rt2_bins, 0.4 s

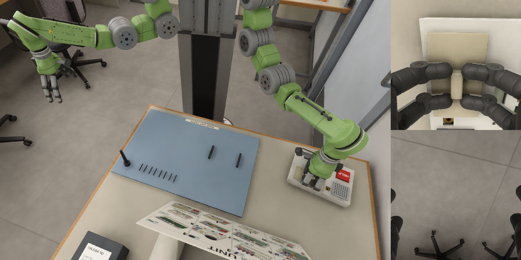R 335 -522 946, 0 0 -100, 99 11 0, 126, tips 18 -74 147, 18 74 147, -18 74 147, -18 -74 147. L 508 465 832, 1 0 -100, -95 31 0, 7, tips 18 12 129, 18 -11 129, -18 -11 129, -18 13 129. Base. Camera 922 140 1579, -59 -12 -80, -19 98 0

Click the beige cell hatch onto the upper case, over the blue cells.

0 128 128 128 128 128 128 0 128 128 128 128 128 128 128 128 128 128 128 128 128 129 133 128 128 128 234 128 132 129 128 123 130 128 121 131 128 136 131 128 128 128
